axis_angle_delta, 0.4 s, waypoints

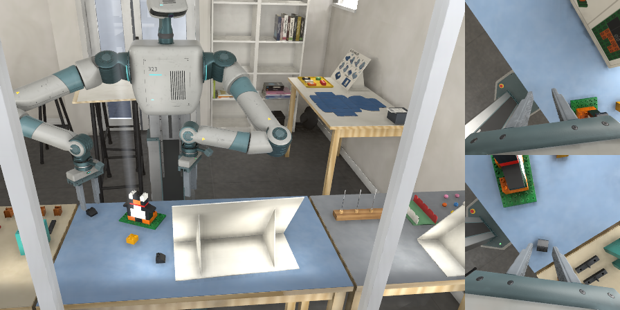R 370 -325 51, 0 0 -100, 71 -70 0, 52. L 364 75 86, 0 0 -100, 90 -44 0, 49. Base. Camera 1714 17 934, -88 15 -45, 15 99 3

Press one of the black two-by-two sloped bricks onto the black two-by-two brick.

right position: 0.0 0.0 -3.5; rotation: 0.25 0.07 -0.97 0.1
left position: 0.0 0.0 0.0
base: 0.0 0.0 0.0
